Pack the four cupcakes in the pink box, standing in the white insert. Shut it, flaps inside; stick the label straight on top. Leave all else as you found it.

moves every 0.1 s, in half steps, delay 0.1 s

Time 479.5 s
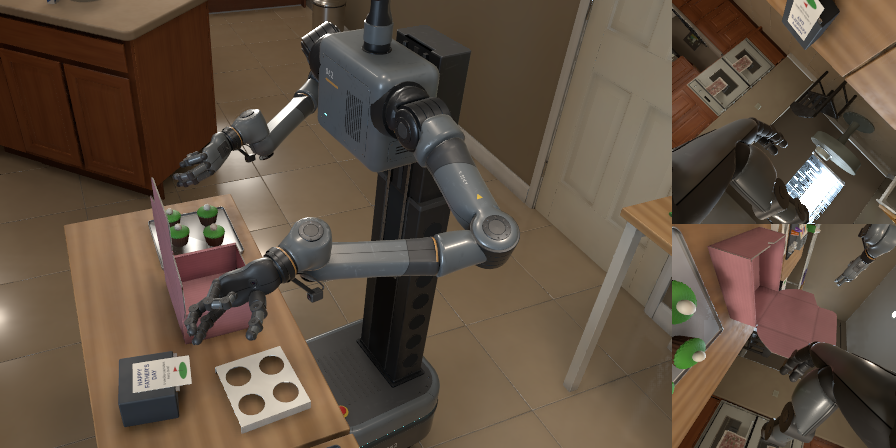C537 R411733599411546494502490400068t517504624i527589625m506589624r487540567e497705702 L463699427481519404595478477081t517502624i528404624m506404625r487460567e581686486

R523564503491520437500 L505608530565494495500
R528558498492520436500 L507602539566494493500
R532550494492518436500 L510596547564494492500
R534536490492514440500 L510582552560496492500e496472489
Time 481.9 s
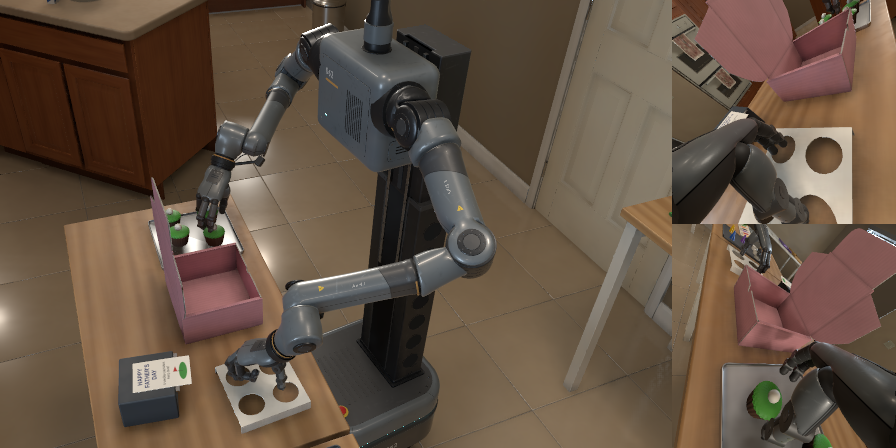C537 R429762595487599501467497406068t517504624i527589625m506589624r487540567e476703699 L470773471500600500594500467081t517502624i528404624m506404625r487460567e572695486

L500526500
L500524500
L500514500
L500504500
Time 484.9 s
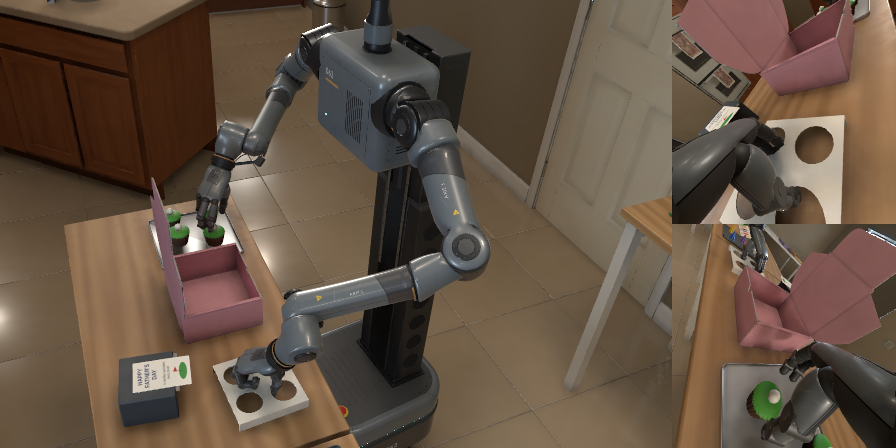C537 R429762595487599501467497406068t517504624i527589625m506589624r487540567e476703699 L470778471500600500594500467040t516483623i526423624m506430624r487459563e570697487

Lr500500497
hold
L499492502r500499497
L499468502
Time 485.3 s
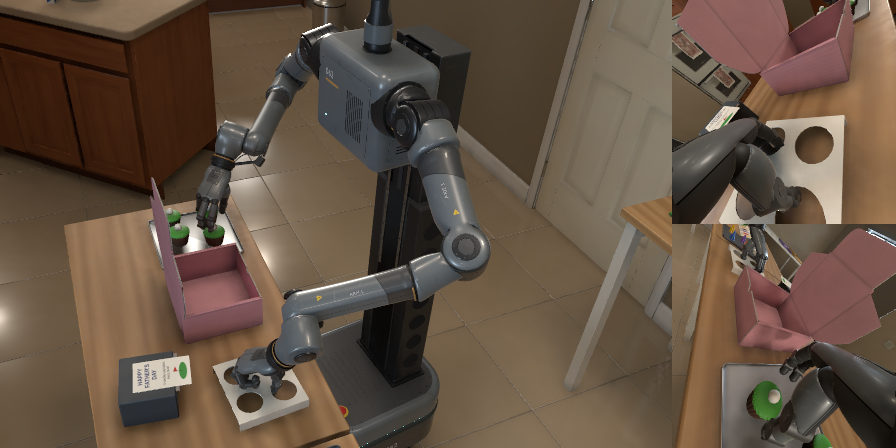C537 R429762595487599501467497406068t517504624i527589625m506589624r487540567e476703699 L470777471500600500594500467040t517483623i526423625m506430624r487459559e571697487

L498440504
L492424516r500499498
L484418532500502500500
L477418547500504500500
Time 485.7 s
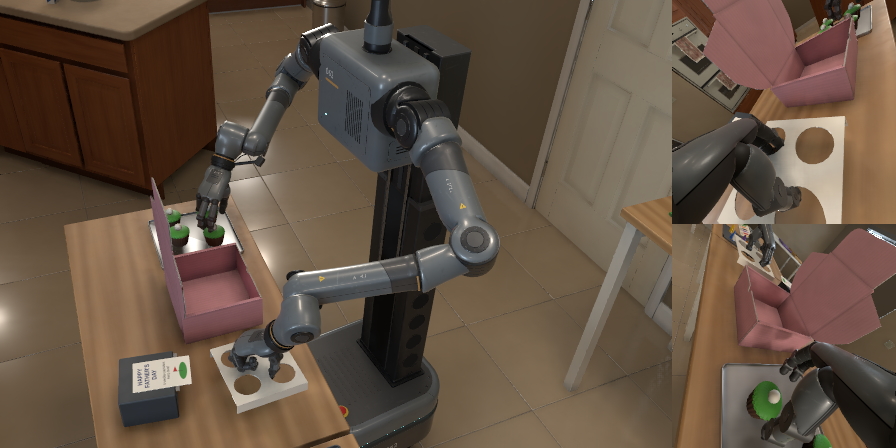C537 R429762595487599501467497406068t517504624i527589625m506589624r487540567e476703699 L468762475500600500594500466040t517483623i526423625m506430624r487458557e574690485

L471424557500506500500
L464444572
L457464581
L453484590
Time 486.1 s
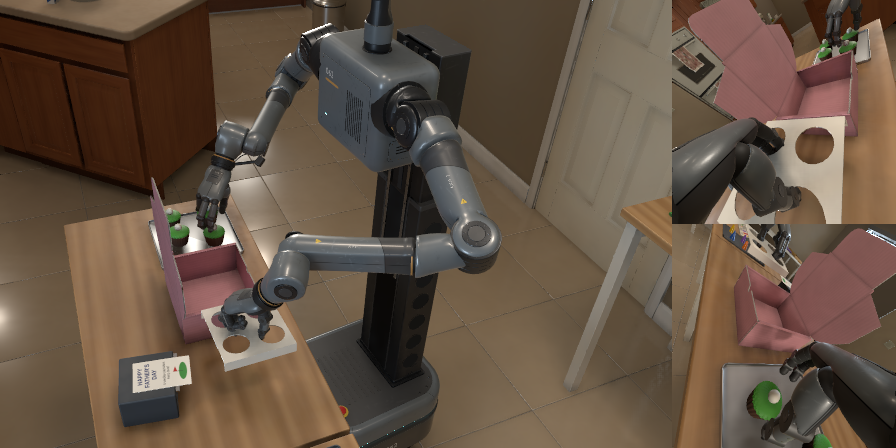C537 R429762595487599501467497406068t517504624i527589625m506589624r487540567e476703699 L461749490500600500593500463040t517483623i526423625m506430624r486458556e571689483

L451496594
L452502592
L452504592
L452504592
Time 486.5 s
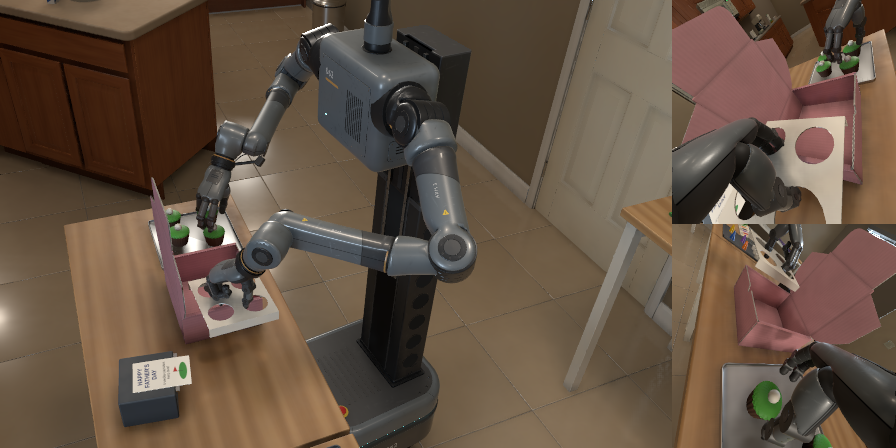C537 R429762595487599501467497406068t517504624i527589625m506589624r487540567e476703699 L450749510500600500593500463039t517483623i526423625m506430624r486458556e561699486

L452506592
L453508581
L454510569
L454512560
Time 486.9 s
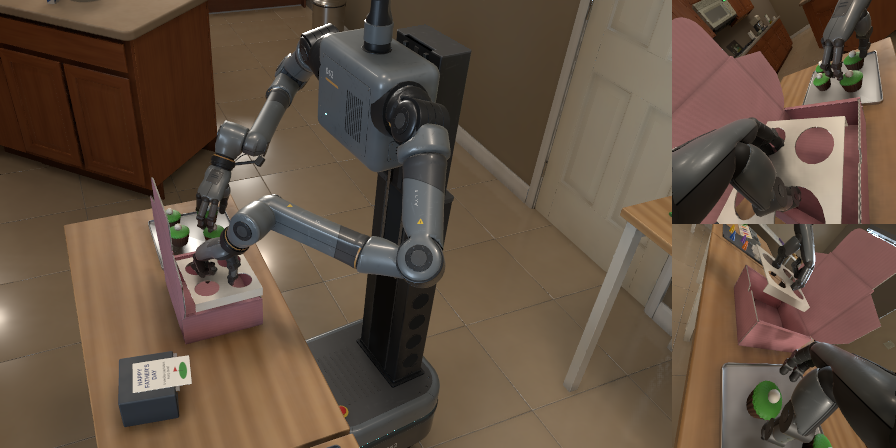C537 R429762595487599501467497406068t517504624i527589625m506589624r487540567e476703699 L440750529500600500593500463039t517482623i526423625m506430624r486458556e547708492

L458512548
L474506525
L492502507
hold
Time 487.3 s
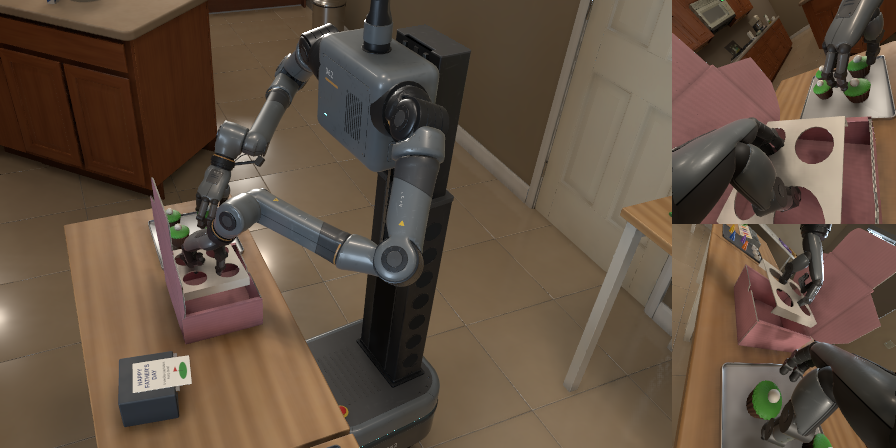C537 R428762595487599501467497406068t517504624i527589625m506589624r487540567e476703699 L434752535500600500593500463039t517482623i526423625m506430624r486458556e540711495

hold
hold
L502502501
L504518504500504500500
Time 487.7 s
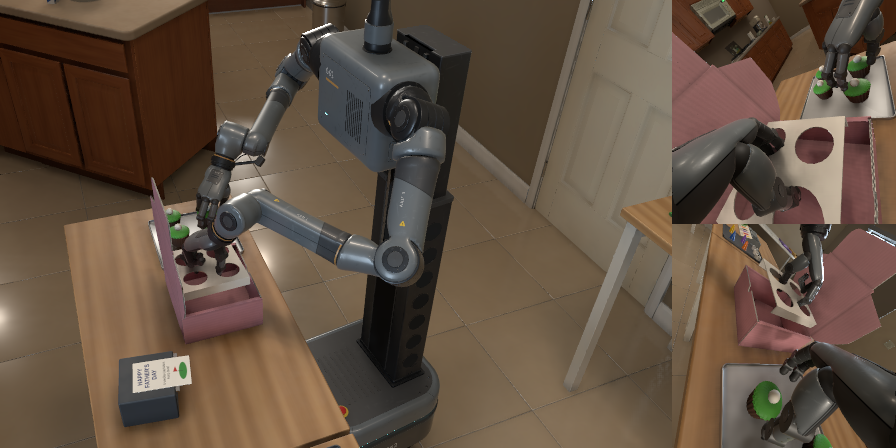C537 R429762595487599501467497406068t517504624i527589625m506589624r487540567e476703699 L434752535500600500593500463039t517482623i526424625m506431624r486458556e541711495

L506534505500508500500
L507546504
L505552503500504500500
L504554502
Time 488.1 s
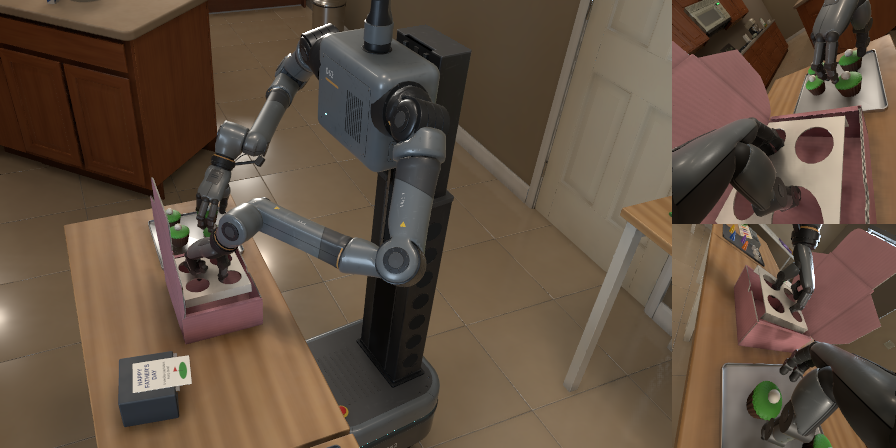C537 R429762595487599501467497406068t517504624i527589625m506589624r487540567e476703699 L435761536500600500591500459038t517482623i526424625m506431624r486458556e542713497

L500552500
L500550500
L502548501
L502536501
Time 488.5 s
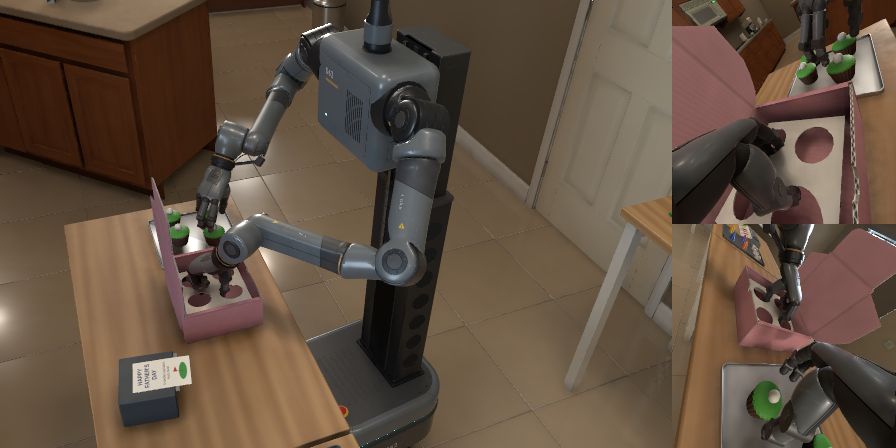C537 R429762595487599501467497406068t517504624i527589625m506589624r487540567e476703699 L435773536500600500591500459038t517481623i526424625m506431624r486458556e542715500

L501524498
L500512500
hold
hold
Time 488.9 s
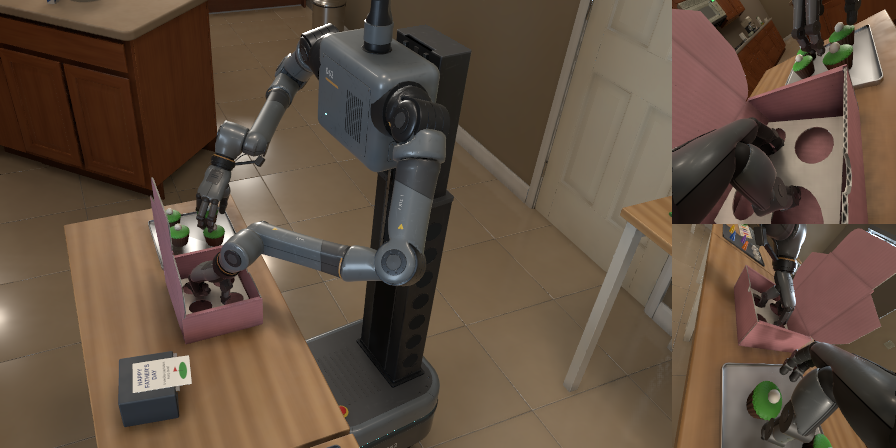C537 R429762595487599501467497406068t517504624i527589625m506589624r487540567e476703699 L435776536500600500591500459038t517481623i526424625m506431624r486458556e542716501

hold
Lt500498500i500502500m500501500
Lt500501500i500501500m500501500
Li500499500m500499500
Lt500501500i500498500m500498500
Lt500501500i500497500m500497500
Lt500502500i500497500m500497500
Lt500509500i501492500m500487500r500501504
Lt500514501i501487500m500482501r500502506
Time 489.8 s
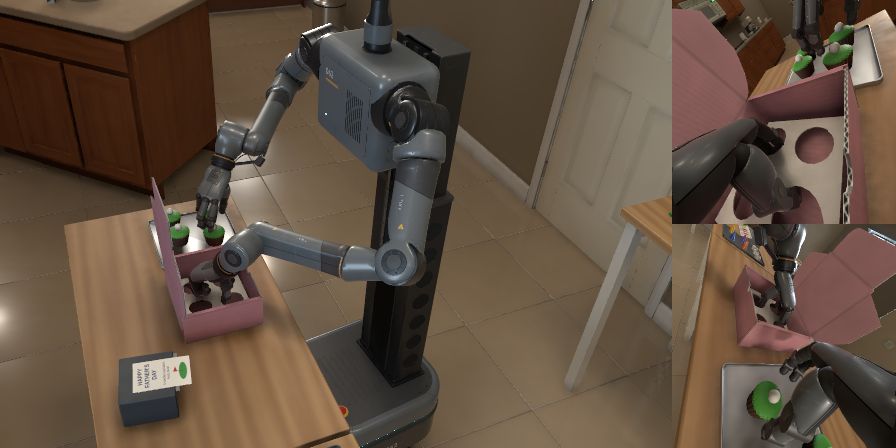C537 R429762595487599501467497406068t517504624i527589625m506589624r487540567e476703699 L435776536500600500591500459045t517485623i527420625m506427624r486458556e542716501

Lt500517501i502484500m500480501r500502508
Li501489500m500486500
Lr500500504
Li500499500
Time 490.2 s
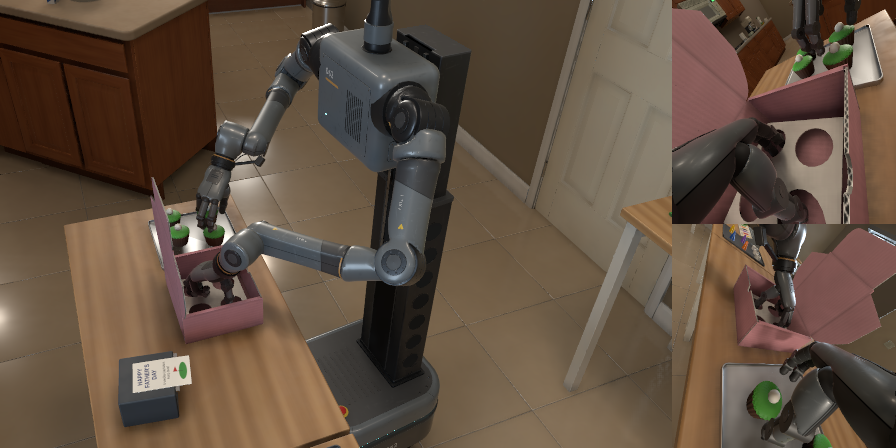C537 R429762595487599501467497406068t517504624i527589625m506589624r487540567e476703699 L435776536500600500591500459082t517503624i528404625m506405625r487460565e542716501

L500486500
L500462500r500500501
L502436501
L505416503
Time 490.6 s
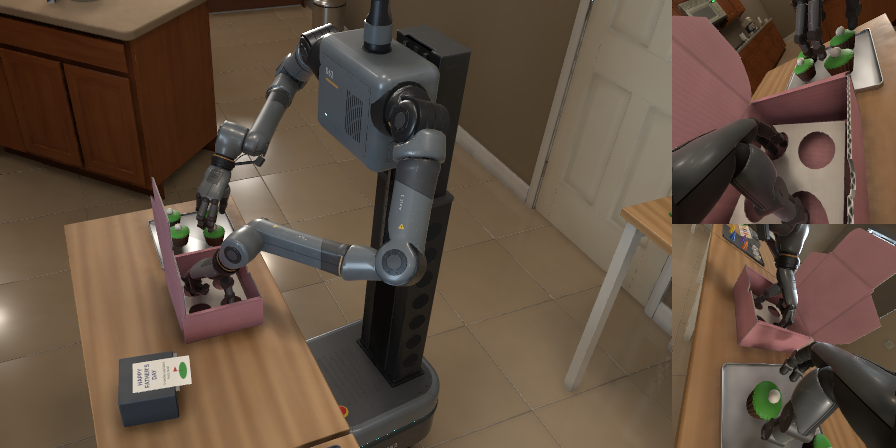C537 R429762595487599501467497406068t517504624i527589625m506589624r487540567e476703699 L435770537500600500591500459084t517504624i528403625m506404624r487460566e543714499

L510406498501498503500
L519404489501496507500
L529424474504494513500
L540456455506490523500
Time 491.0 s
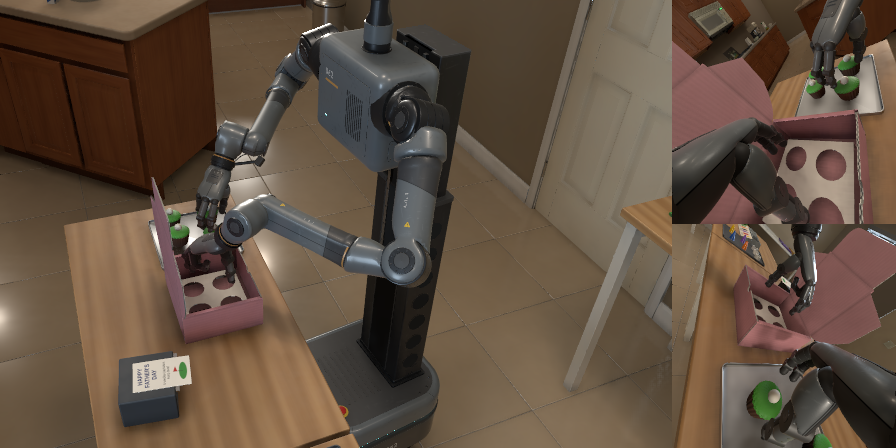C537 R429762595487599501467497406068t517504624i527589625m506589624r487540567e476703699 L438750535495600501592505461084t517503624i528403625m506404624r487460567e549710493

L547482441508486529500
L549494437507486530500
L546498436506488532500
L545496433506488532500
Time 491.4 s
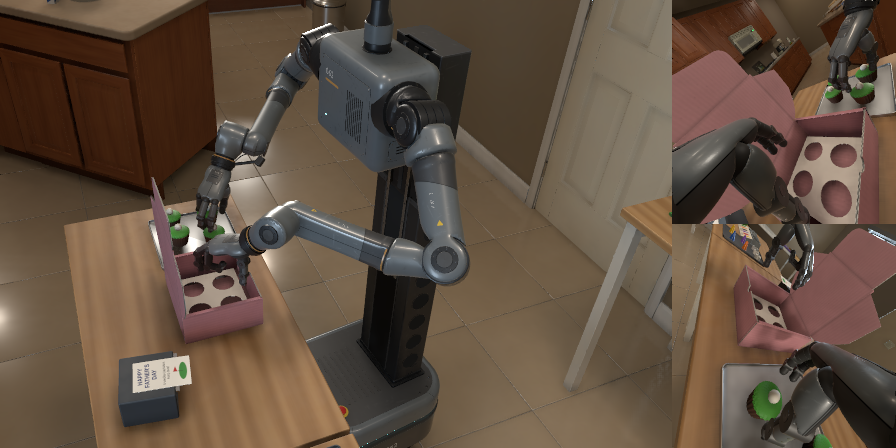C537 R429762595487599501467497406068t517504624i527589625m506589624r487540567e475703699 L448745522474596505592526471084t517503624i528403625m506404624r487460567e572706495

L542488429506486532500t500496500i500505500m500506500
L542482425506486532500t500491500i499510500m500511500
L543476419508486533500t500490499i499511499m500512500
L539470417506486532500t500491499i499511499m500512500
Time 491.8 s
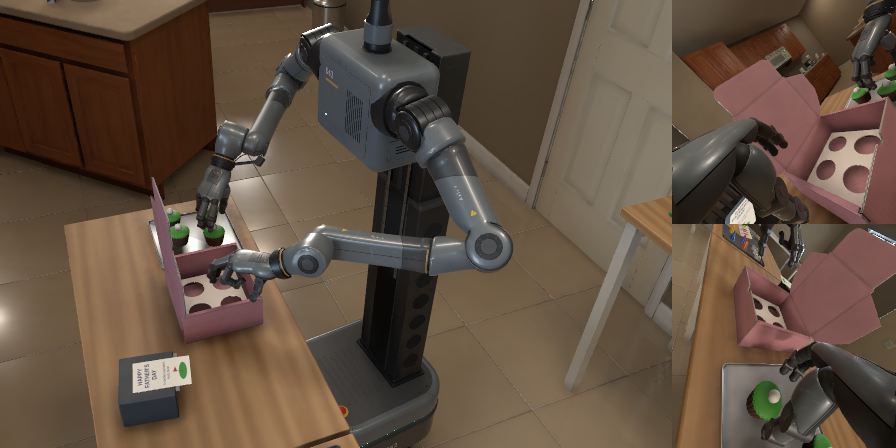C537 R429762595487599501467497406068t517504624i527589625m506589624r487540567e475703699 L456741507451587506585549482070t517497624i527411625m506411624r487460567e590697497

L538464414506488532500t500490500i499512500m500512500
L537460413506488532500t500489500i499513500m500512500
L537458413506486532500t500489500i499512500m500512500
L538456411506486532500t500490500i499506500m500505500
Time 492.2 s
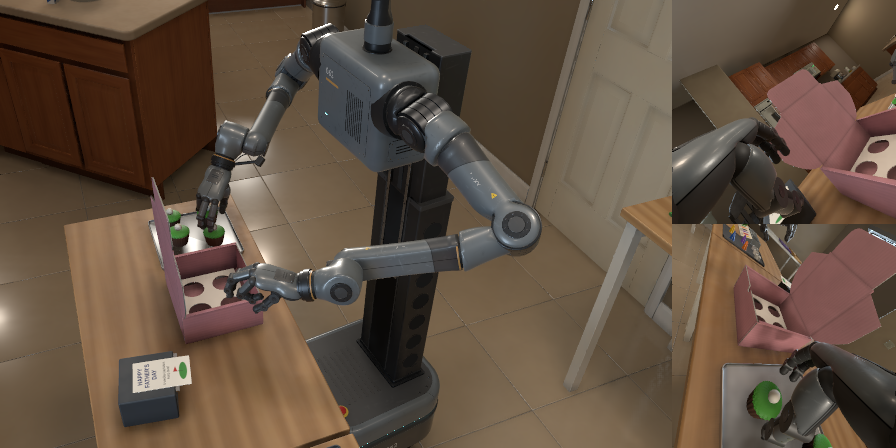C537 R429762595487599501467497406068t517504624i527589625m506589624r487540567e476703699 L464732488431572504572569493042t517485624i526426624m506426625r487460567e597685496

L529466432504490524500t500491500i500504500m500505500
L512486466501494512500t500500499i500501500m500502500
Lt501492498i500506499m500507498r500500498
Lt500497500i500502500m500501500r500500501
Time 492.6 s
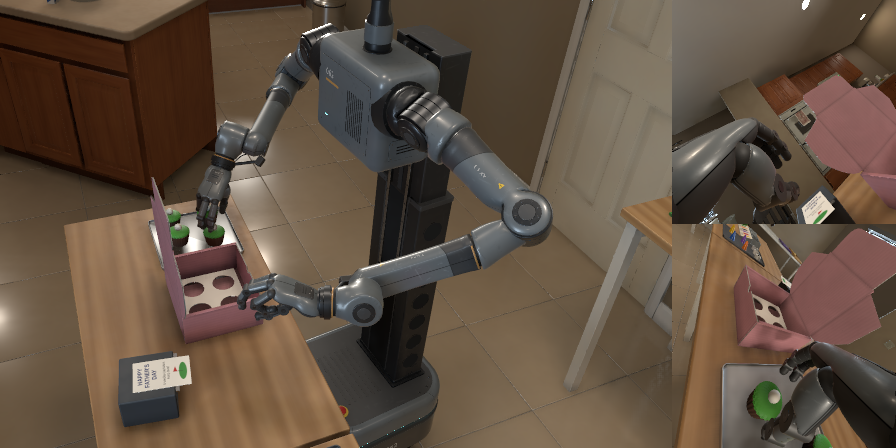C537 R429762595487599501467497406068t517504624i527589625m506589624r487540567e476703699 L468726477421562502562579499029t517477623i526431624m506432624r487460567e599682496

L500500500t501492499i500502499m500503499r500500499
Lt500502501i500499501m500498501r500500501
R499510497 Lt500498500i500501500m500501500
R494528490 Lt500491498i500505499m500504499r500500498
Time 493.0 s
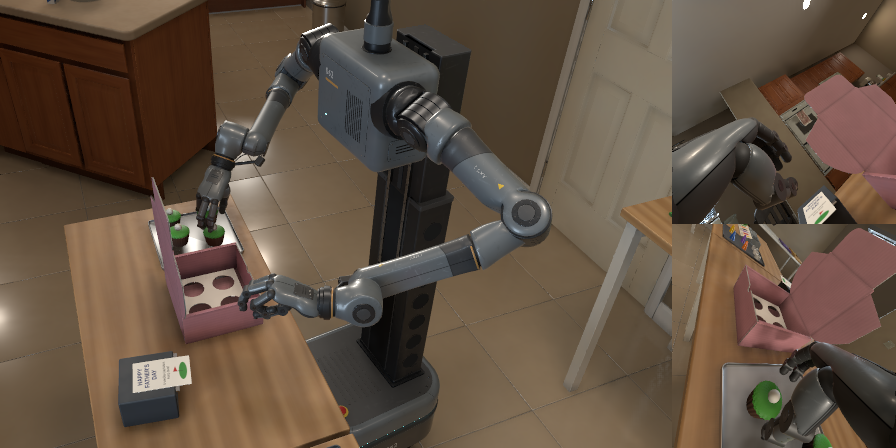C537 R429762595487599501467497406068t517504624i527589625m506589624r487540567e476703699 L468726477421562501562579499022t517472623i525433624m506435624r487460566e599682496

R492538489 Lt500501500i500499500m500498500r500500501
R496538494 Li500498501m500497501r500500501
R499534497 Lr500500501
R500530500
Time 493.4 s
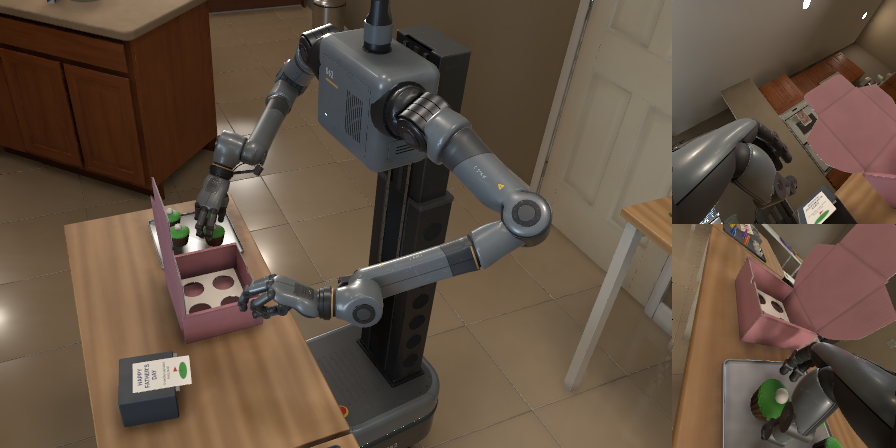C537 R428770593487599501467497406068t517504624i527589625m506589624r487540567e476707696 L468726477421562501562579499022t517472623i525433625m506434624r487460567e599682496

R502522501
R502512501
hold
hold
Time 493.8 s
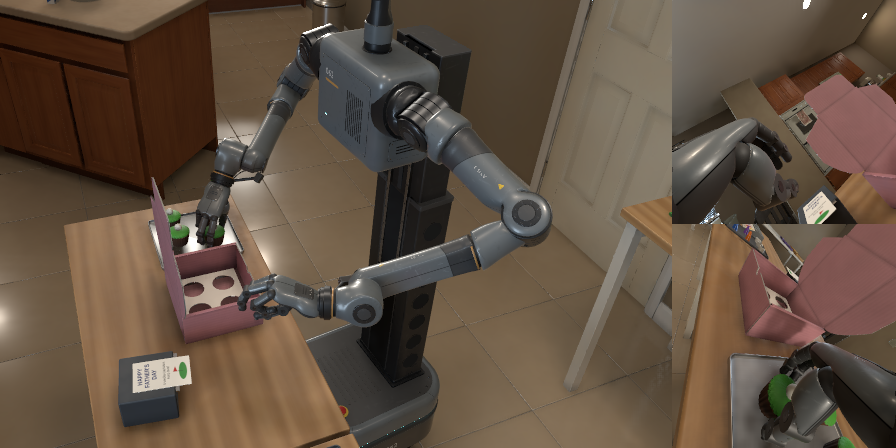C537 R428774593487599501467497406068t517504624i527589625m506589624r487540567e477709695 L468726477421562501562579499024t517473623i525433625m506433625r487460567e599682496

Rt500504500i500496500m500495500
hold
Ri500496500m500495500
Rt500503500i500496500m500496500
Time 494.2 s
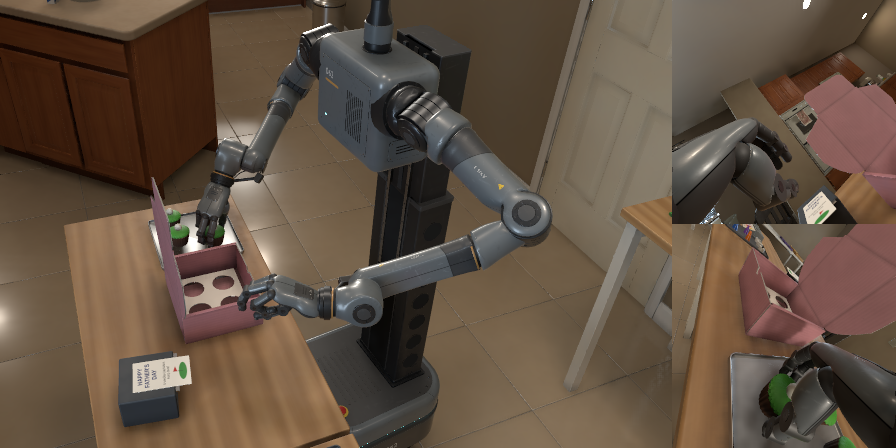C537 R428774593487599501467497406060t517508624i527585625m506584624r487540567e477709695 L468726477421562501562579499024t517473623i525433625m506433625r487460567e599682496

Rt500503500
Rt500503500
Ri500499500m500498500r500500499
Rt500503500i500498500r500500497
Rt500503500i500495500m500495500r500500501
Rt500504500m500495500r500500501
Rt500504500i500495500m500495500
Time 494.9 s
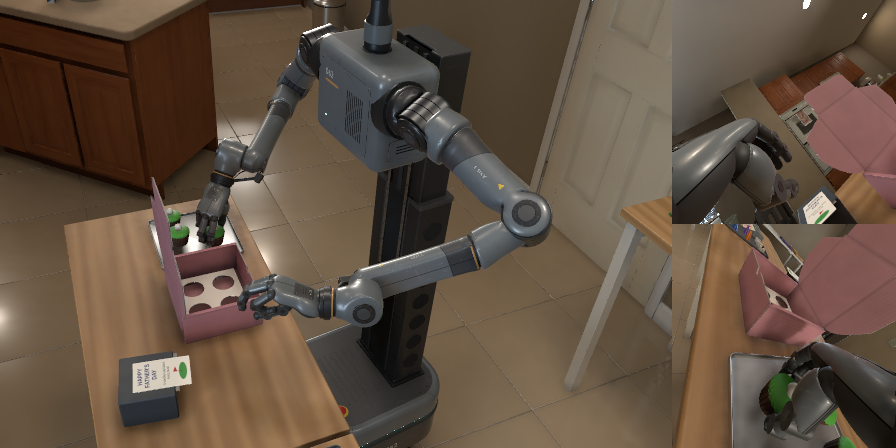C537 R428774593487599501467497406049t517512624i526578625m506578625r487540567e477709695 L468726477421562501562579499024t517473623i525433625m506433625r487460567e599682496

Rt500501500i500499500m500499500
Rt500504500i500499500r500500498
Rr500500497
Rt500505499i500498499m500498499
Rm500497499r500500497
Ri500497500r500501498
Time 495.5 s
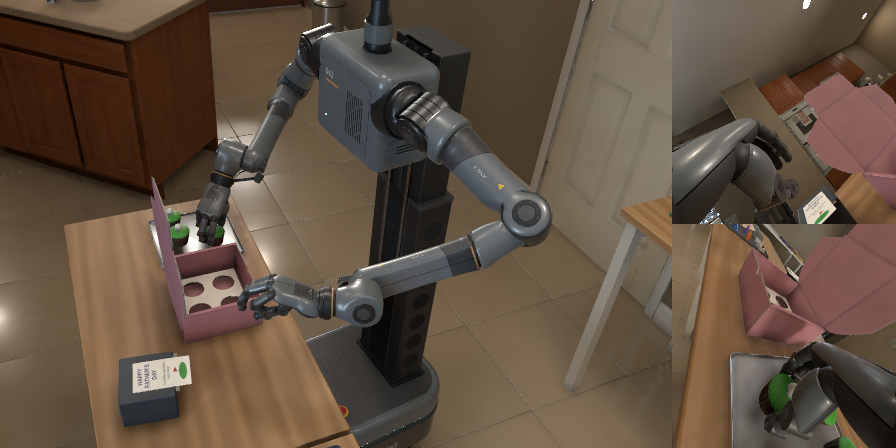C537 R428774593487599501467497406048t517513624i526578624m506578624r487540564e477709695 L468726477421562501562579499024t517473623i525433625m506433625r487460567e599682496

Rr500501498
hold
R500478500
R498442499
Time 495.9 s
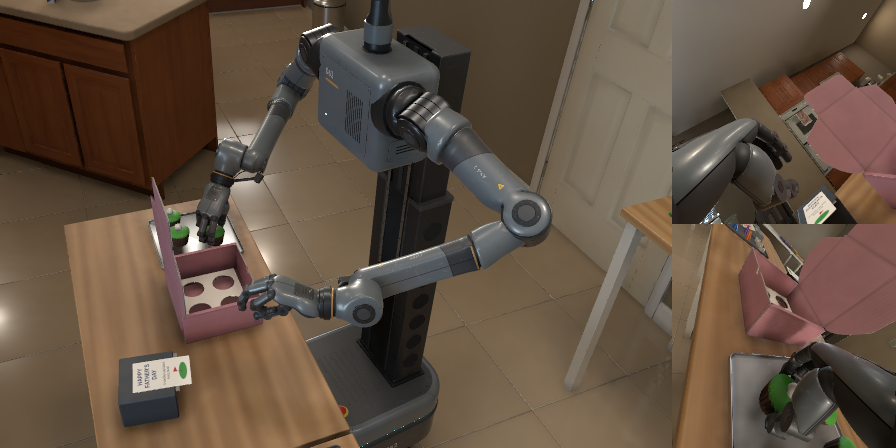C537 R428774593487599501467497406047t517514623i526577625m506577624r487541562e477708696 L468726477421562501562579499024t517473623i525433625m506433625r487460567e599682496

R499418497
R500412491
R504422470
R507436441
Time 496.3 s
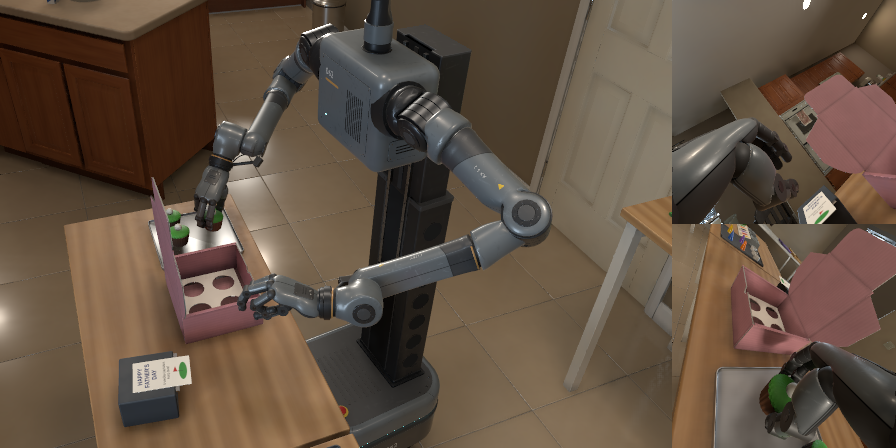C537 R428756591487599501467496406046t517514623i526577625m506577624r487541561e471704697 L468726477421562501562579499024t517473623i525433625m506433625r487460567e599682496

R509454415
R509470402
R510480395
R512484396
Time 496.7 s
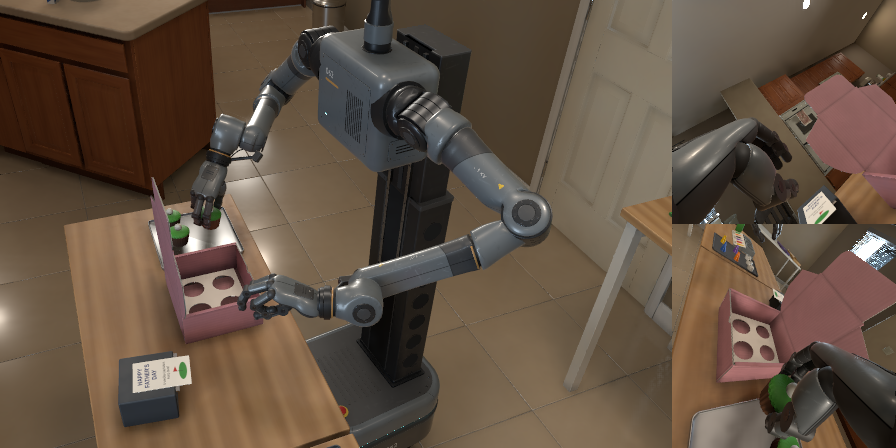C537 R430747573487599501467497406046t517514623i526577625m506577624r487541561e462714679 L468726477421562501562579499024t517473623i525433625m506433625r487460567e599682496

R512484396
R509488397
R507492396
R506496394
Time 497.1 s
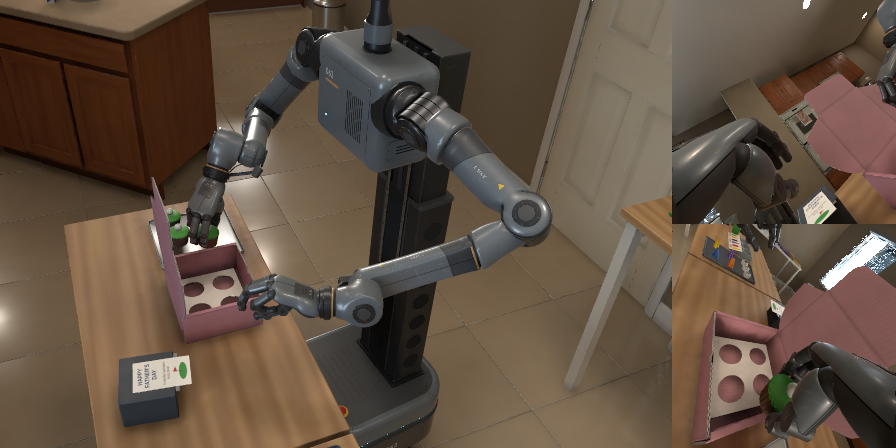C537 R432745550488599501467497406046t517514623i526577625m506577624r487541561e455720656 L468726477421562501562579499024t517473623i525433625m506433625r487460567e599682496

R504502397497502501500
R503516405
R499534426
R495552457
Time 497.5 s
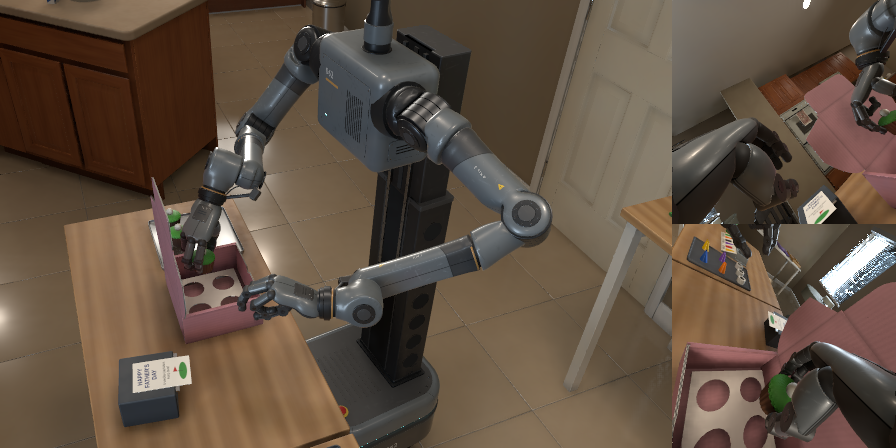C537 R433747528487599501466497406046t517514623i526577625m506577624r487541561e453720636 L468726477421562501562579499024t517473623i525433625m506433625r487460567e599682496

R491564482
R488570496
R491554500
R495526502500500500500
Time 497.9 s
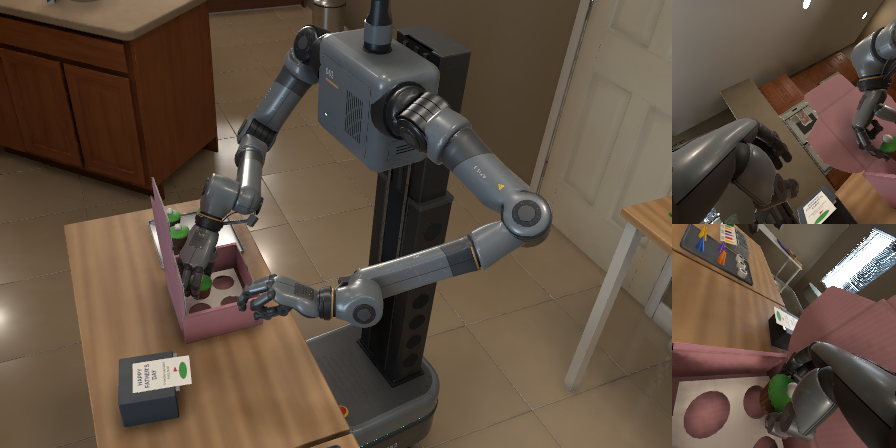C537 R431760523488599501466497406046t517514623i526577625m506577624r487541561e455721635 L468726477421562501562579499024t517473623i525433625m506433625r487460567e599682496

R499506502
hold
hold
hold
R501512489
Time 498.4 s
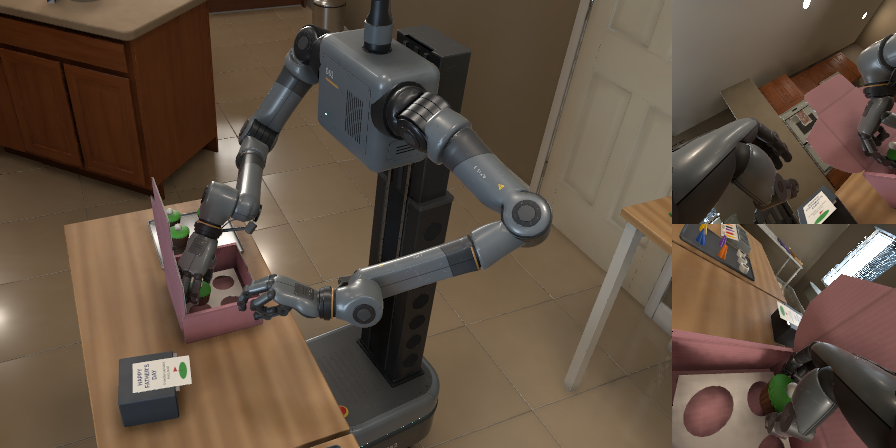C537 R430762523487599501466497406046t517514623i526577625m506577624r487541561e456721635 L468726477421562501562579499024t517473623i525433625m506433625r487460567e599682496

R502526479
R502534483
R501536494t501504500i500497499m500498500
R499532502
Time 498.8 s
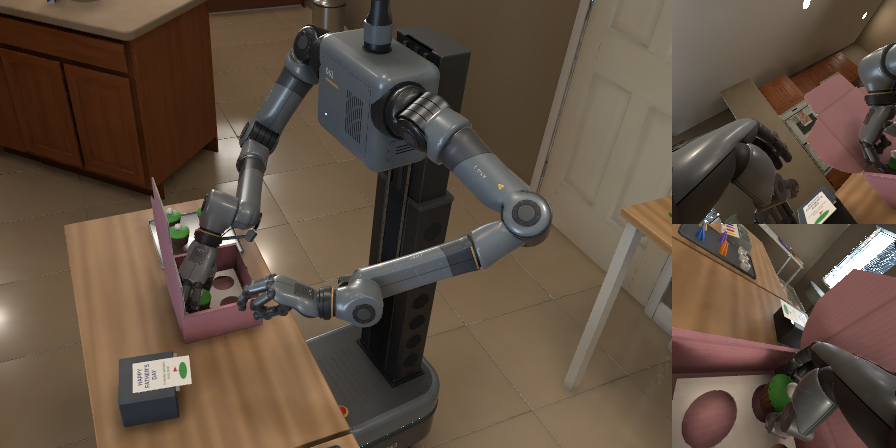C537 R431768520487599501466497406046t517514623i526577625m506577624r487541561e457722632 L468726477421562501562579499024t517473623i525433625m506433625r487460567e599682496

R499524502
R502514501
R502506501
hold
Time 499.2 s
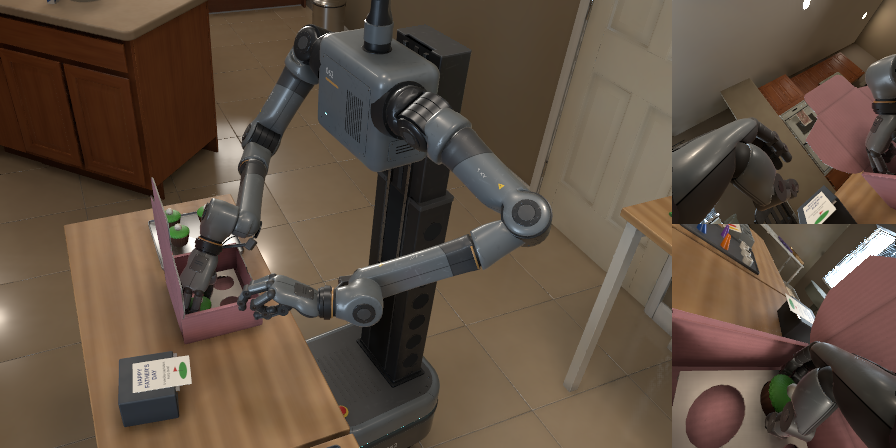C537 R431772520487599501466497406045t517514623i526576624m506576624r487541561e458722631 L468726477421562501562579499024t517473623i525433625m506433625r487460567e599682496

hold
R499502502t501503500i500499500
R499498502t500501500m500499500
R501498503t500499500i500501500m500501500
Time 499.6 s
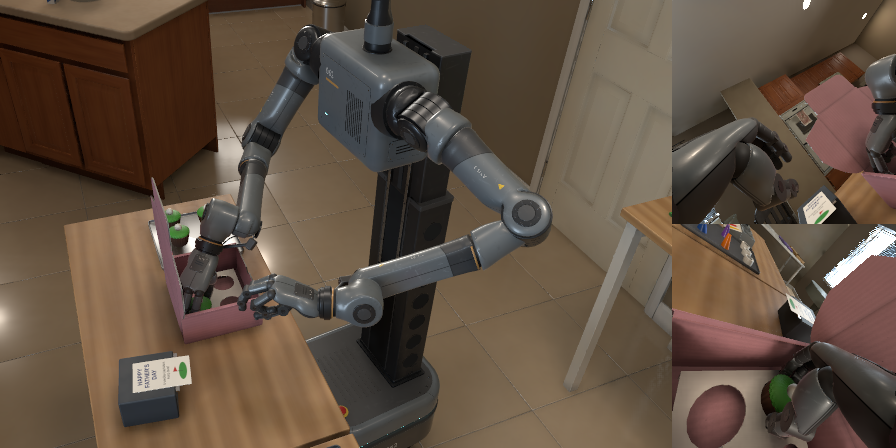C537 R431772520488599501466497406045t517514623i526576624m506576624r487541561e458722631 L468726477421562501562579499024t517473623i525433625m506433625r487460567e599682496

R501498503t500498500i500501500m500502500
Rt500498500i500502500m500503500
Rt500497500i500503500m500503500
R501498503t500494500i501507500m500507500r500500501
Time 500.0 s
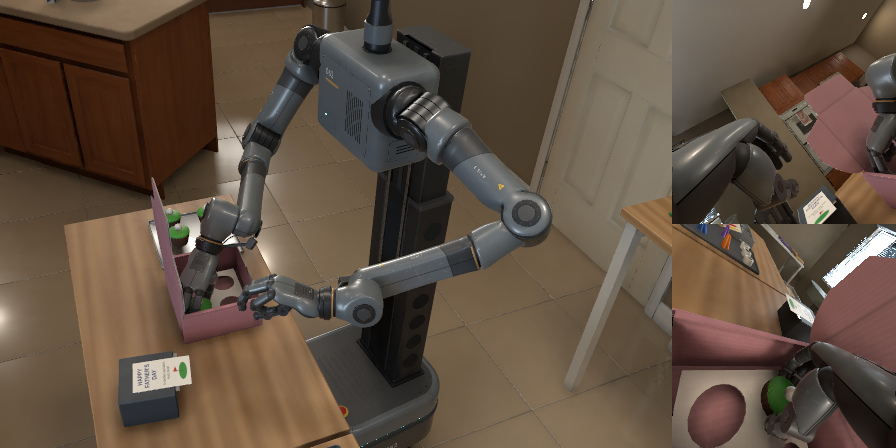C537 R431772521487599501466497406050t517512623i526578624m506579625r487541561e458722632 L468726477421562501562579499024t517473623i525433625m506433625r487460567e599682496

R501496503t500491500i501510500m500509500r500499503
R500484500t500494500m500508500r500499504
R500466500t500498500m500505500
R502442501m500503500r500500502e481492502
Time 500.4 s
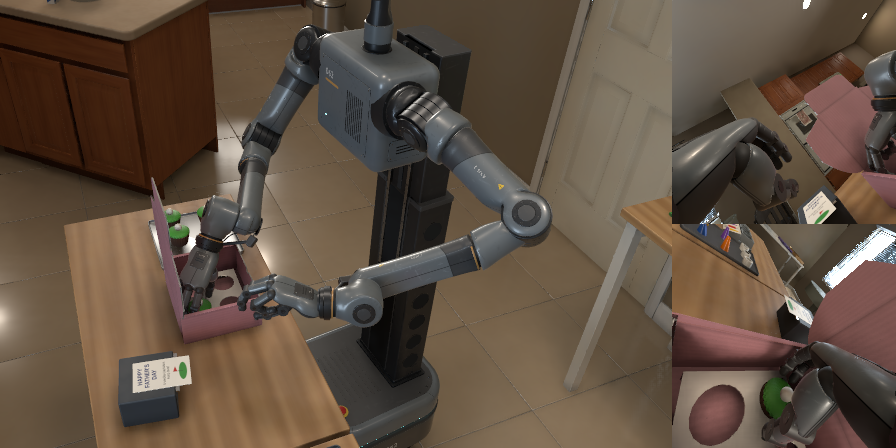C537 R431768521487599501466496406067t517504623i527588624m506588625r487540565e457722632 L468726477421562501562579499024t517473623i525433625m506433625r487460567e599682496

R503426504i500501500m500503500e479488503
R504416515m500501500r500500501e481490511
R504416533e482492522
R491446563
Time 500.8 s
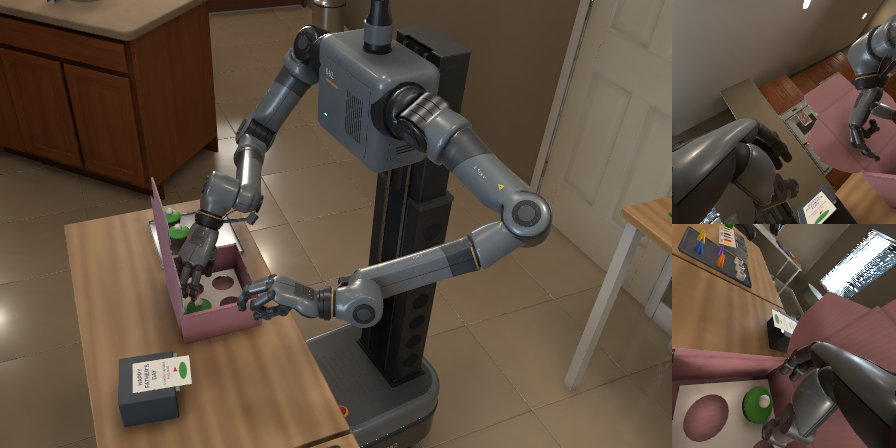C537 R432752523487599501466496406068t517505623i527589624m506590625r487540566e454720634 L468726477421562501562579499024t517473623i525433625m506433625r487460567e599682496

R476478589
R465500601
R464506603
R464508603
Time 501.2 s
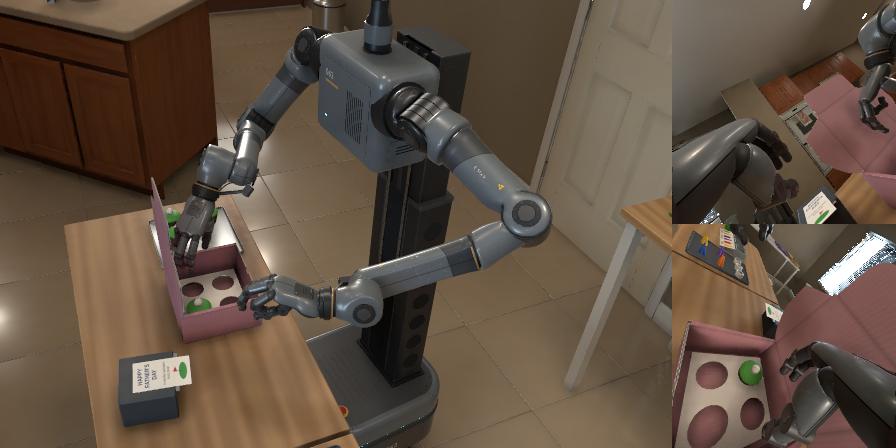C537 R426748542487599500466496406068t517505623i527589624m506590625r487540566e453720649 L468726477421562501562579499024t517473623i525433625m506433625r487460567e599682496

R466508599
R464508598
R461508597
R456510597
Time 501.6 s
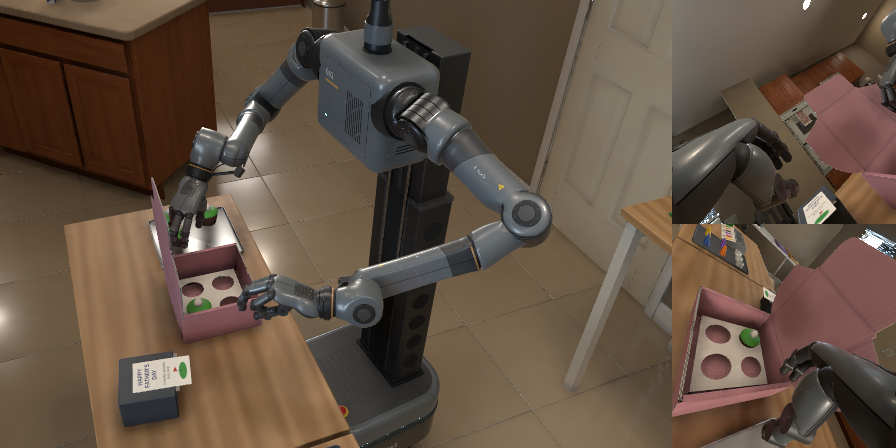C537 R417749567487599501466496406068t517505623i527589624m506590625r487540566e456714675 L468726477421562501562579499024t517473623i525433625m506433625r487460567e599682496

R452512597
R450516591
R452524583
R464544558
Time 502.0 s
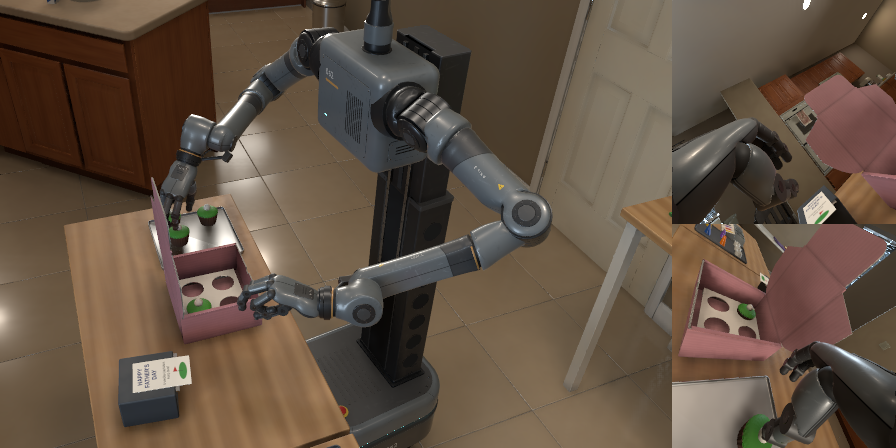C537 R407753587487599501466496406068t517505623i527589624m506590625r487540566e460704690 L468726477421562501562579499024t517473623i525433625m506433625r487460567e599682496

R480558530
R494540513
R498514504
hold
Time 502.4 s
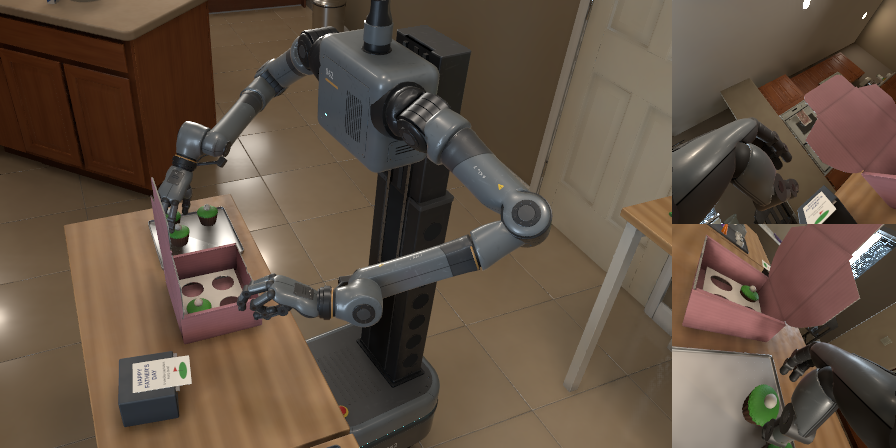C537 R404761591487599501466497406068t517505623i527589624m506590625r487540566e461704691 L468726477421562501562579499024t517473623i525433625m506433625r487460567e599682496

hold
R502522501
R500542500
R500542500
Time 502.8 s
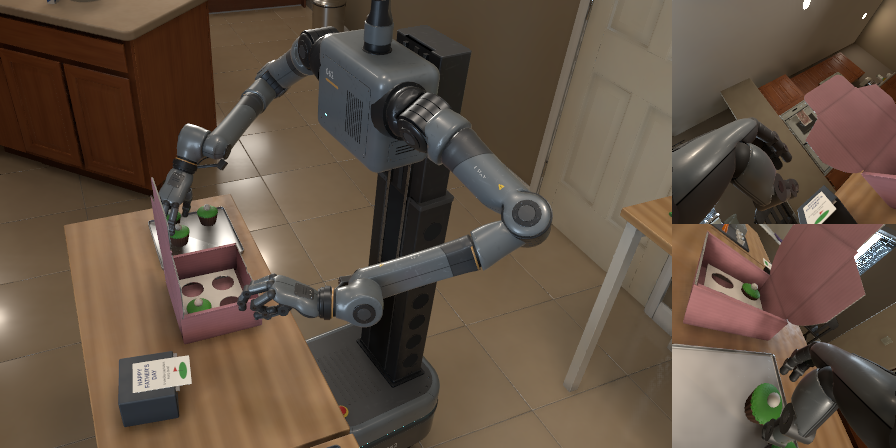C537 R404766591487599501466497406068t517505623i527589624m506590625r487540566e462706690 L468726477421562501562579499024t517473623i525433625m506433625r487460567e599682496

R499532502
R502528501
R502526501
R500516500
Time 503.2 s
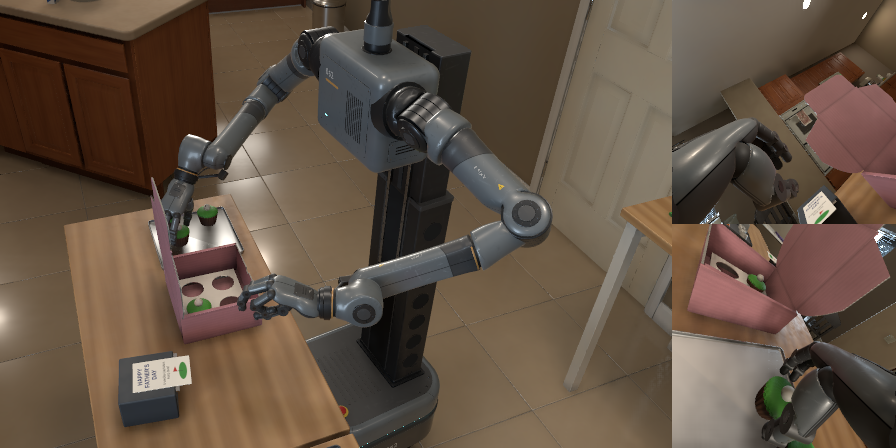C537 R404772591487599501466497406068t517505623i527589624m506590625r487540566e463708689 L468726477421562501562579499024t517473623i525433625m506433625r487460567e599682496

hold
hold
Rt500504500i500496500m500497500
Rt500506500i499494500m500495500
Ri499494500m500495500
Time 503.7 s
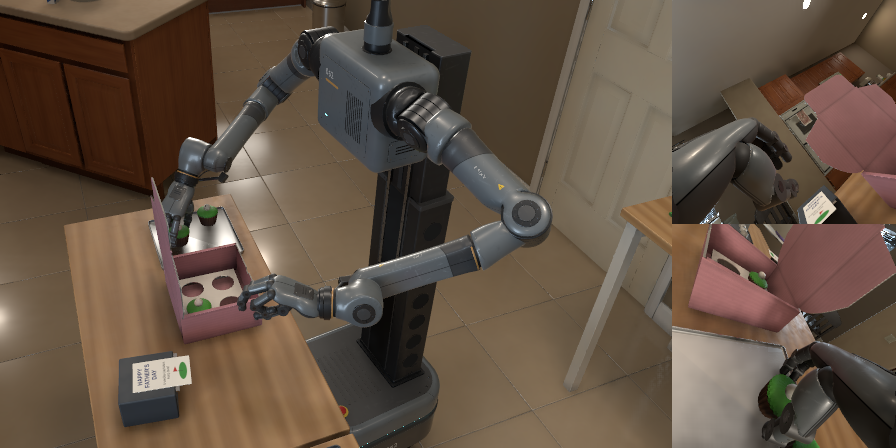C537 R404773591487599501466497406064t517506623i527587624m506588625r487540566e464709688 L468726477421562501562579499024t517473623i525433625m506433625r487460567e599682496

Rt500504500m500495500
Rt500503500m500499500
Rt500504500i500498500m500499500r500500498
Ri500497500m500496500r500500501
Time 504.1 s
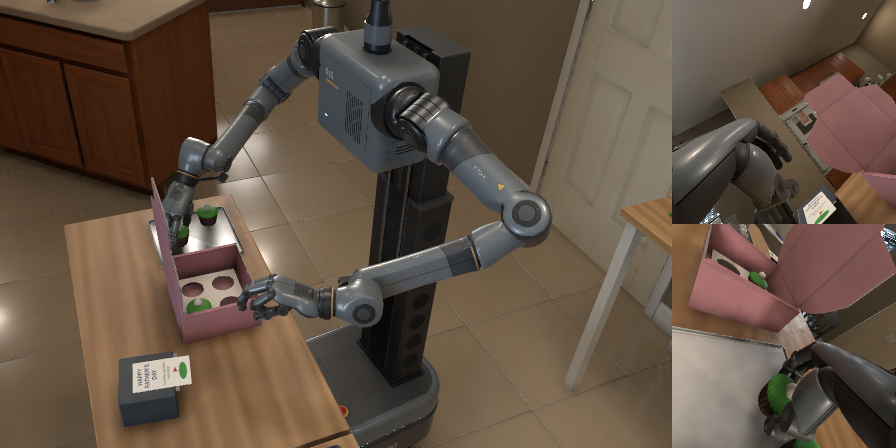C537 R404773591487599501466497406054t517512623i527582624m506584625r487540566e464709688 L468726477421562501562579499024t517473623i525433625m506433625r487460567e599682496

Rt500504500i499495500m500495500r500500501
Rt500499500i500499500m500495500
Rm500495500
Rt500504500i500499500m500499500r500500499
Rt500506500i500498500r500500497
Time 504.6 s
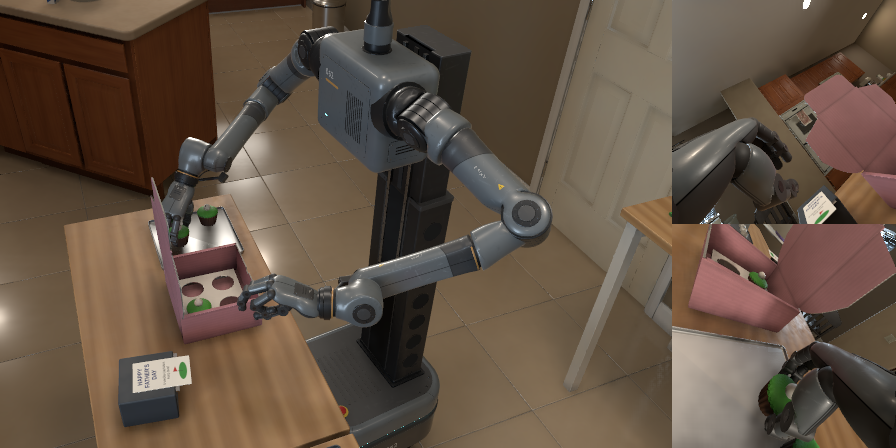C537 R404773591487599501466497406051t517512623i527580624m506579625r487540567e464709688 L468726477421562501562579499024t517473623i525433625m506433625r487460567e599682496

hold
Ri500498500m500498499r500500497
Rr500500497
Rr500501498
Ri500498500
